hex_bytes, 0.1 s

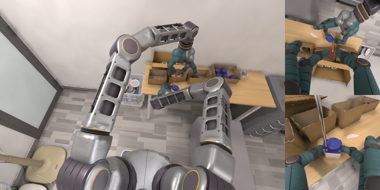R 295 1132 727, 56 50 66, 77 -3 -64, 57, tips 0 -45 223, 37 134 229, 0 40 224, -37 125 232. L 272 873 730, 2 100 -2, -99 2 -12, 19, tips 0 26 231, 37 -125 233, 0 -21 233, -37 -124 232. Camera 1167, 0 86 51, 100 0 0

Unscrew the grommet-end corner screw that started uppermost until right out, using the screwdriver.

800800800800800800CA980080080080080080080080080080080080080080080081D7F3627FAE800800800800800800800800800800800800
